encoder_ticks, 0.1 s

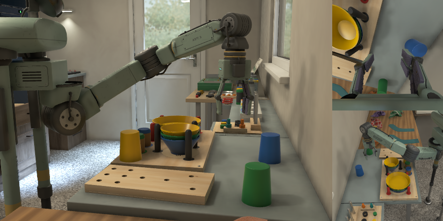R joints -35 116 78 79 -115 -106 35, 750 -84 167, -1 0 -100, 100 9 -1, 70. Torso joints 523. Base. Camera 501 -1107 351, 5 98 -18, 100 -5 -1
1645,3363,2935,2952,744,844,2441,70,523,0,0,2048

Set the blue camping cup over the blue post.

1729,3356,2986,2797,795,837,2479,70,523,0,0,2048
